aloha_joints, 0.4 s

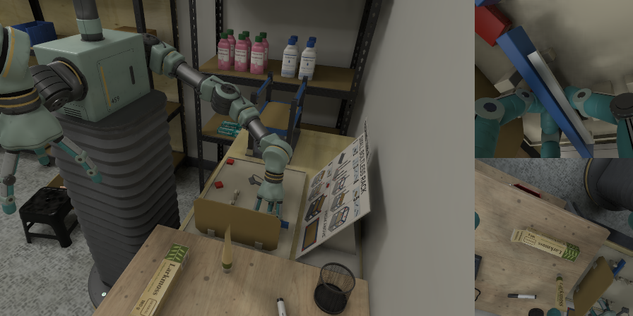R joints 139 82 -105 119 -133 155 64, 308 -439 418, 0 0 -100, 0 100 0, 142, tips 0 -82 147, 71 41 147, -71 41 147. L joints 73 -2 -100 31 -95 70 104, 633 -15 40, 3 -29 -96, -9 95 -29, 9, tips 0 17 145, 7 -8 142, -6 -8 142. Torso joints 499. Base. Camera 798 -715 781, -31 77 -57, 92 39 3
[1.272, -0.029, -1.749, 0.534, -1.660, 1.228, 1.810, 0.07, 0.000, 0.017, 0.145, 0.007, -0.008, 0.142, -0.006, -0.008, 0.142, 2.421, 1.437, -1.840, 2.069, -2.330, 2.703, 1.125, 1.00, 0.000, -0.082, 0.147, 0.071, 0.041, 0.147, -0.071, 0.041, 0.147, 0.499, 0.000, 0.000, 0.000]

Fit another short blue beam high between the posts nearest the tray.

[1.374, 0.114, -1.765, 0.820, -1.689, 1.250, 1.955, 0.00, 0.000, 0.005, 0.140, 0.000, 0.000, 0.136, 0.001, 0.000, 0.136, 2.421, 1.437, -1.839, 2.071, -2.329, 2.703, 1.127, 1.00, 0.000, -0.082, 0.147, 0.071, 0.041, 0.147, -0.071, 0.041, 0.147, 0.499, 0.000, 0.000, 0.000]
